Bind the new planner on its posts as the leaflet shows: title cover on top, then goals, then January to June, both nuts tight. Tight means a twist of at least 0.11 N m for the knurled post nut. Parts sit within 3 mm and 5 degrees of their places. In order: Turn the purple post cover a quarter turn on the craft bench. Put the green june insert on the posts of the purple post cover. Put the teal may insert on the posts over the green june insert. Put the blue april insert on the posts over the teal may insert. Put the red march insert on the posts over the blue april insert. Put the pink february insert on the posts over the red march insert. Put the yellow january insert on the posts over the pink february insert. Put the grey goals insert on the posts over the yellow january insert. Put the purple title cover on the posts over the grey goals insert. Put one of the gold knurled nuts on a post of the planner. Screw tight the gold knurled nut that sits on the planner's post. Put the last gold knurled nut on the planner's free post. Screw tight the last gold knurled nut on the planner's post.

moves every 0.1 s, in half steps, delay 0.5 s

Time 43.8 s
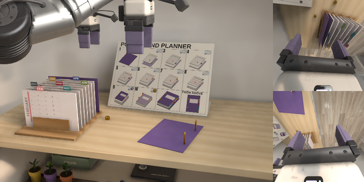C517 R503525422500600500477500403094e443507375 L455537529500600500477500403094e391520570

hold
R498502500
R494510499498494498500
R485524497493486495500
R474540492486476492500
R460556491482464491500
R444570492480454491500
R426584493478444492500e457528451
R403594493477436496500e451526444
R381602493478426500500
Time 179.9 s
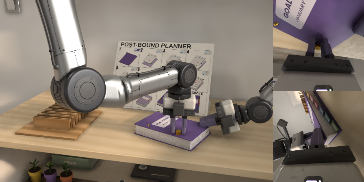C517 R553593468407532520531595493000e639509452 L532593454500600500599500483021e467544405

L505500530500490500500
L505500540500490500500
L503498540500490500500
L497498527500490500500
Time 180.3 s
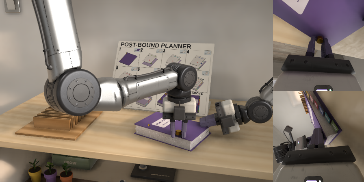C517 R553593468407532520531595493000e639509453 L532594447500600500599500490021e465543399

L492498510502492500500
L491500485500492500500
L496502468500490500500
L501502459500490500500
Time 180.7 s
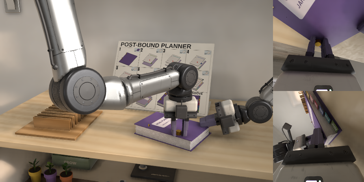C517 R553593468407532520531595493000e639509453 L533594451500600500600500497021e468543401

L503502461500490500500
L508502474500490500500
L511500492500490500500
L507500515500490500500
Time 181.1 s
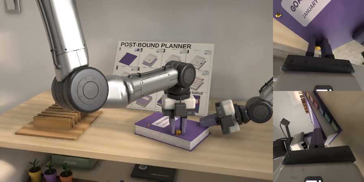C517 R553593468407532520531595493000e639509452 L532594454500600500600500503021e469543401

L499500531500492500500
L501498526
L502498514
hold
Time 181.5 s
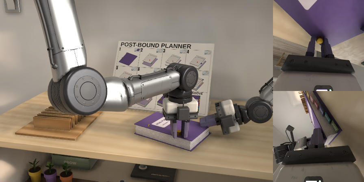C517 R553593468407532520531595493000e639509453 L532594447500600500599500511021e469542395

hold
L499498516500496500500
L495500529500492500500e502502520
L492500526502490500500
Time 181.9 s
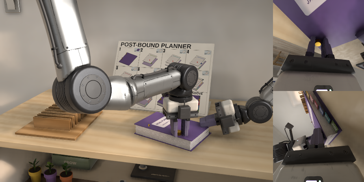C517 R553593468407532520531595493000e639509452 L533594450500600500599500516022e471542397

L491500508502490498500
L495500485500490498500
L503500469500490500500
L509500462500490500500
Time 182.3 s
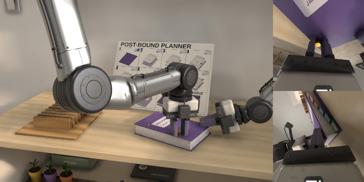C517 R553593468407532520531595493000e639509453 L533594451500600500599501517021e472542398

L511500461500490500500
L512500478500492500500
L511500496500492500500
L503500518500490500500
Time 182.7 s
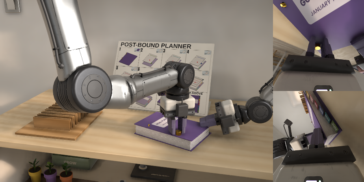C517 R553593468407532520531595493000e639509452 L531594453500600500597500524021e471542398

L493500530500490500500
L489500539500490500500
L487500539500490500500
L486500525500490500500
